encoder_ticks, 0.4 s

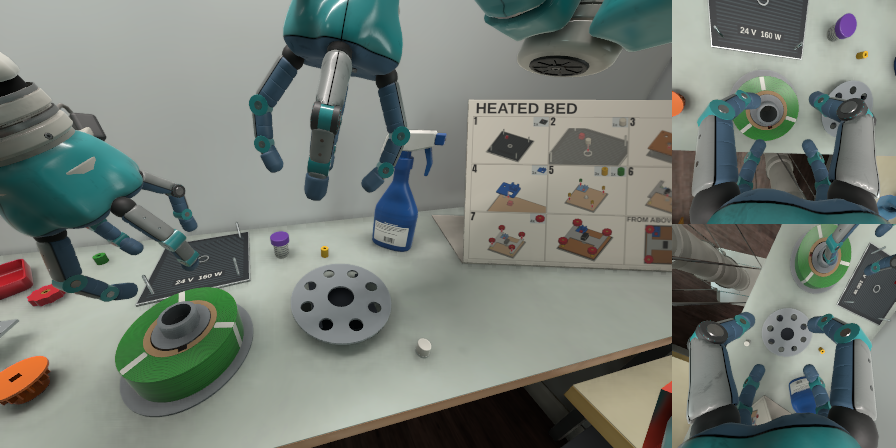R joints 66 53 -48 132 91 -94 125, 326 -142 1182, 4 20 -98, 83 -56 -8, 78, tips 0 -48 123, 42 0 123, 0 43 124, -43 0 123. L joints 55 21 -49 107 -126 96 26, 421 13 1090, 19 -26 -95, 60 -73 32, 71, tips 0 44 124, 41 0 124, 0 -41 124, -41 0 124. Torso joints 620. Base. Head -32 30. Camera 153 -48 1239, 73 -46 -50, -53 -85 0
2799,2648,1503,3555,3080,977,3465,78,0,-48,123,42,0,123,0,43,124,-43,0,123,2677,2293,1486,3260,615,3139,2349,71,0,44,124,41,0,124,0,-41,124,-41,0,124,620,0,0,2048,1686,2390

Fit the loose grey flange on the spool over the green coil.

2558,2799,1577,3589,3005,1104,3425,60,0,-41,123,40,0,123,0,40,124,-40,0,123,2690,2149,1440,3096,647,3068,2309,62,0,39,123,39,0,123,0,-39,123,-39,0,123,620,0,0,2048,1687,2390
